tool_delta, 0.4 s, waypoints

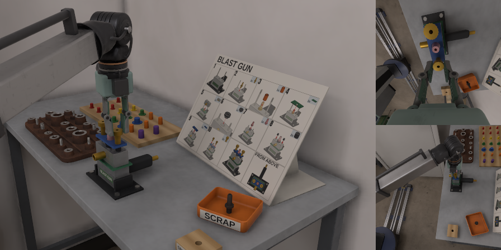R -163 359 873, 0 100 0, 86 0 50, 25. Camera 522, 0 37 93, 100 -1 0

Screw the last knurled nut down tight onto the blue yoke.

R500500499500500628475
